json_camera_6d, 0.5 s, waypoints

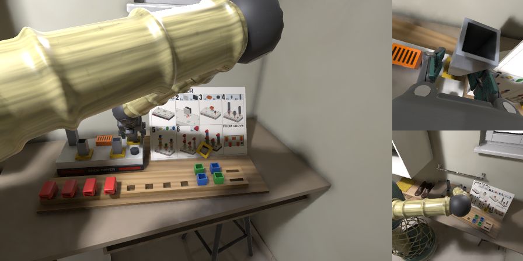R -256 5 968, -16 30 94, 98 -4 18, 62. Camera 633, 6 -86 -51
{"arm": {"position": [-0.256, 0.005, 0.968], "rotation": [-0.091, -0.952, 0.293, 0.983, -0.039, 0.179], "gripper": 0.062}}

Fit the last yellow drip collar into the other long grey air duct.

{"arm": {"position": [-0.239, -0.105, 0.892], "rotation": [-0.080, -0.941, 0.327, 0.985, -0.025, 0.169], "gripper": 0.066}}
